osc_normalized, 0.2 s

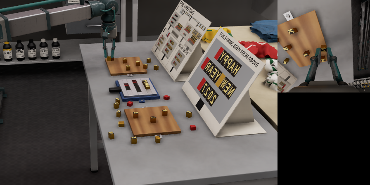R 789 288 65, 0 0 -100, -96 28 0, 17. Base. Camera 482 -1742 808, 20 89 -42, 98 -21 2

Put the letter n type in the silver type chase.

[0.049, -0.234, 0.120, 0.000, 0.006, 0.046, 0.85, 0.000, 0.000, 0.000]
